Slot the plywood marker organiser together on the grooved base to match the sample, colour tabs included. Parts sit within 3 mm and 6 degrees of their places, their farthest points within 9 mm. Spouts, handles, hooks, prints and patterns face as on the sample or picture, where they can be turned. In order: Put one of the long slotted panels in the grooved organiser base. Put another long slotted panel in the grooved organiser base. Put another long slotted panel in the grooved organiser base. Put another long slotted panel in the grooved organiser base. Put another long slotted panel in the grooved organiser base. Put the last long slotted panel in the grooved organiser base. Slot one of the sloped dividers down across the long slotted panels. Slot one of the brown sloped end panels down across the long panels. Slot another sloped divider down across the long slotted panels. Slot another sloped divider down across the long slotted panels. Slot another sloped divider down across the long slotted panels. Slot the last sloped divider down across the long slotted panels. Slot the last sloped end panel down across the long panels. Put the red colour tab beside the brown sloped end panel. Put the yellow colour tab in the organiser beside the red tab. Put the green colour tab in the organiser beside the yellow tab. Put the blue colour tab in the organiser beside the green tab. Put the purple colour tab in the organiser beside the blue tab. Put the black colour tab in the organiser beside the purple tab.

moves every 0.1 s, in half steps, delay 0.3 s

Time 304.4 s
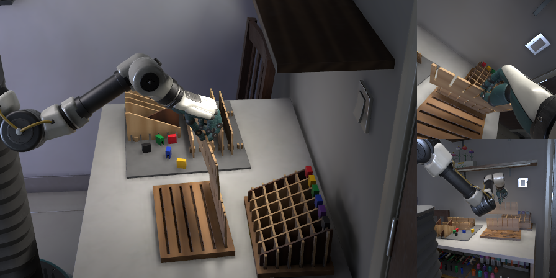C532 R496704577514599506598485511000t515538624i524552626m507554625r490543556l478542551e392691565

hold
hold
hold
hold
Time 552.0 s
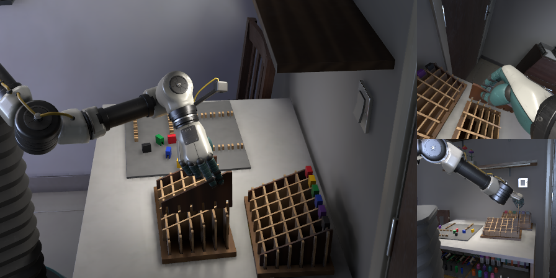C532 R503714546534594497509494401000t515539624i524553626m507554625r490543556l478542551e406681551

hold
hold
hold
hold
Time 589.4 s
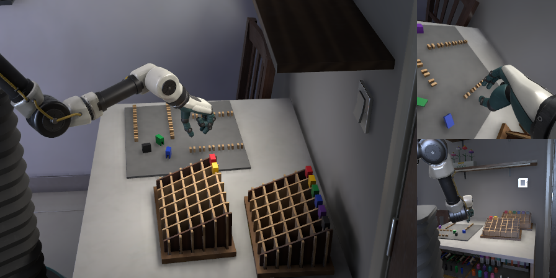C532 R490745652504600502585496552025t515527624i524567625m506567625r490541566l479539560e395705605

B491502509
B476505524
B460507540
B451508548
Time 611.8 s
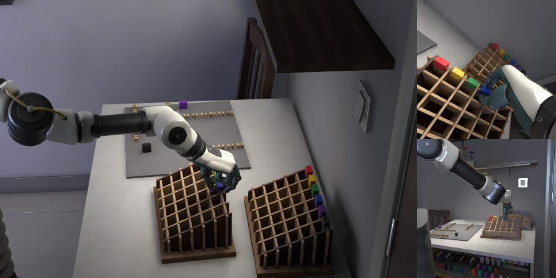C532 R505736572504600504598495518024t515527624i524566626m506566625r490542558l478541552e399678555

R459468572498456500500r500499505
R448484590498444500500r500499503
R448492594500442500500r500500502
R446498598500440500500r500500501
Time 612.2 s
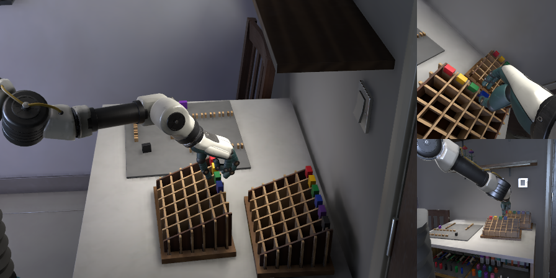C532 R501728580504600504594495535026t515526624i523567626m506567625r490541564l479539558e399673548

R446502598500440500500
R448508596500442500500
R450518592500444500500
R453542582500450500500
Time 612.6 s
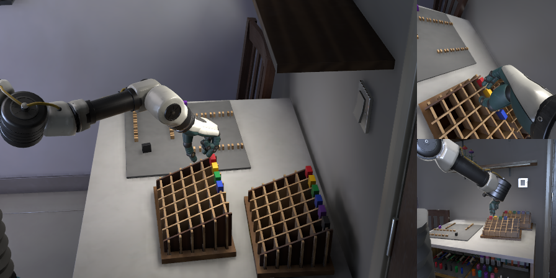C532 R490728600502600504571496570026t515526624i523567626m506567625r490540566l479539559e398675550

R463562566500460500500
R474566543500474500500
R485554523500486498500
R492530506
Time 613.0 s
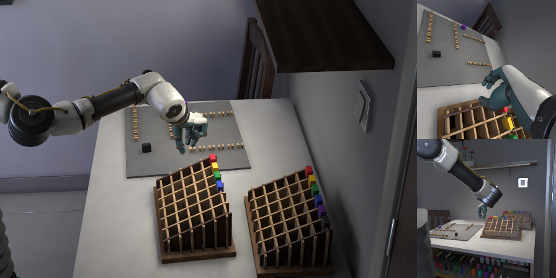C532 R481737617501600504542496591026t515526624i523567626m506567625r490540566l479539559e399684563

R496508500
R498496498500500500500
hold
hold
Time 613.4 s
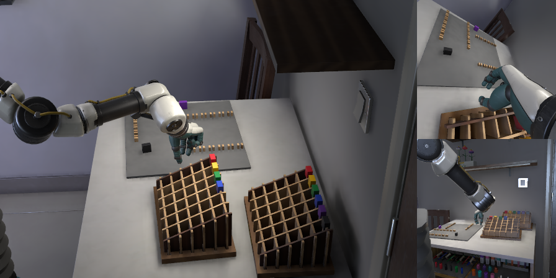C532 R480745620501600504536496593026t515526624i523567626m506567625r490540566l479539559e398687569

hold
hold
R498496500
hold
R498496500
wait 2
B500500501
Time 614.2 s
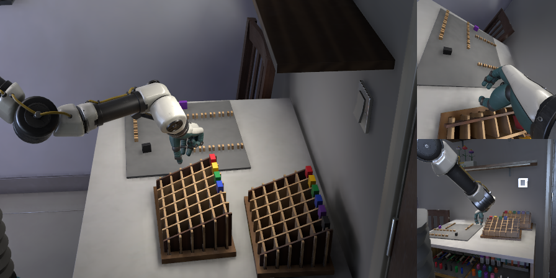C532 R480745619501600504536496593026t515526624i523567626m506567625r490540566l479539559e398687569

B502499508
B506496520
B511494535
B515492549
B519490561
B521488568
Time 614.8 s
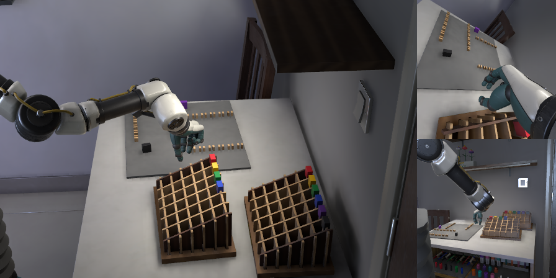C532 R481745626501600504532495595026t515526624i523567626m506567625r490540566l479539559e403686575

B523488574
B523488575
B523488572
B521489567
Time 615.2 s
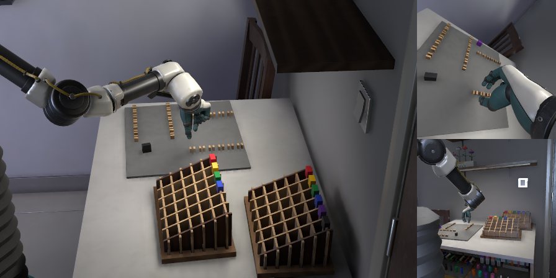C532 R485745663500600504514496599026t515526624i523567626m506567625r490540566l479539559e418686600

B518491559
B514493547
B510494535
B506496520
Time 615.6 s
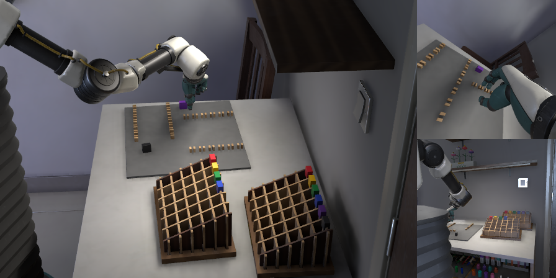C532 R481745705499600504493496600026t515526624i523567626m506567625r490540566l479539559e428687627

hold
hold
hold
hold
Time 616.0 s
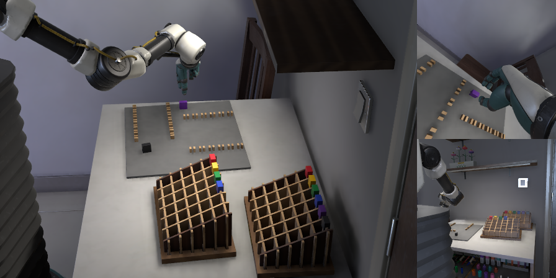C532 R476745722499600504485496599026t515526624i523567626m506567625r490540566l479539559e430687637

hold
hold
hold
hold
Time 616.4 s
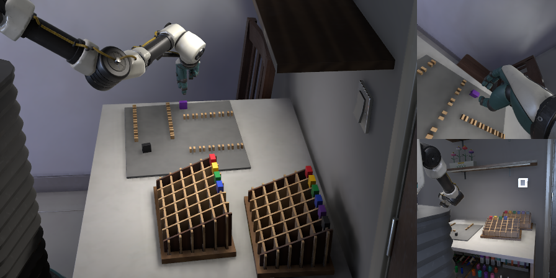C532 R476745721499600504485496599026t515526624i523567626m506567625r490540566l479539559e430687637

hold
R494510504
R492522508500500498500
R492518508
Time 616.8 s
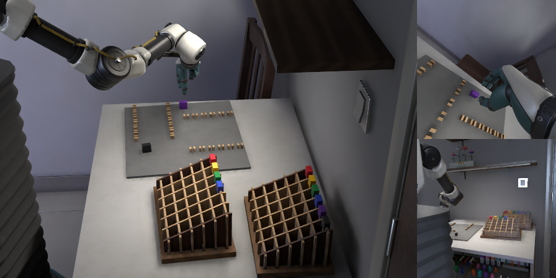C532 R476745721499600504485496599026t515526624i523567626m506567625r490540566l479539559e430687637

hold
hold
hold
hold
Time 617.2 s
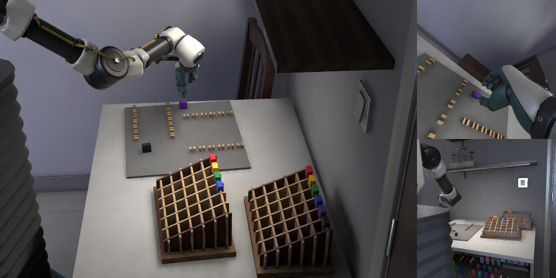C532 R476749723499600504485496599026t515526624i523567626m506567625r490540566l479539559e428688640

R498496498
hold
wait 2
R498518500
R500538500502500500500
